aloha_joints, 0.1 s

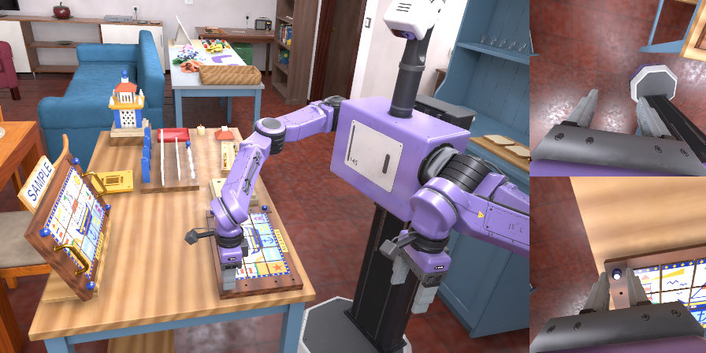R joints 87 -5 79 46 -55 -96 -85, 589 43 48, 0 0 -100, -26 -96 0, 31. L joints 129 98 66 134 -35 -132 -110, 341 364 192, 0 0 -100, -27 -96 0, 67. Torso joints 716. Base. Camera 891 688 733, -45 -75 -48, -87 48 6
[2.260, 1.716, 1.152, 2.336, -0.612, -2.303, -1.920, 0.71, 1.521, -0.085, 1.374, 0.797, -0.962, -1.676, -1.489, 0.33, 0.716, 0.000, 0.000, 0.000]

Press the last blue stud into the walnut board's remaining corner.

[2.258, 1.717, 1.143, 2.341, -0.630, -2.289, -1.926, 0.71, 1.558, 0.101, 1.400, 1.073, -0.981, -1.695, -1.357, 0.33, 0.720, 0.000, 0.000, 0.000]
